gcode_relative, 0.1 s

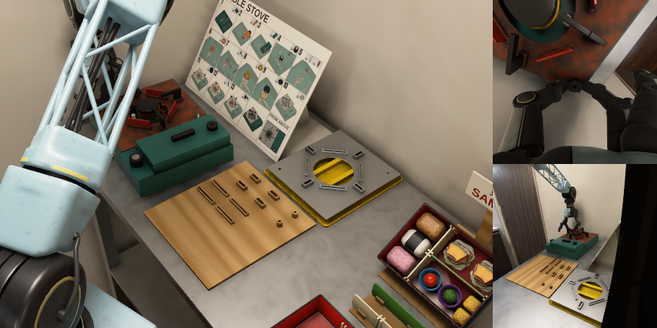R 659 516 94, -1 8 -100, -100 -3 1, 21, tips 0 -23 175, 30 109 169, 0 21 177, -30 108 169. Camera -116 -457 969, 61 41 -68, 56 -83 1

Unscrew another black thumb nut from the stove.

G91 G1 X0.4 Y0.0 Z0.7 A0.2 B-0.6 C6.0 S6.3
M100 (index) 0.0 -2.2 1.2
M100 (ring) 0.0 -2.5 1.5
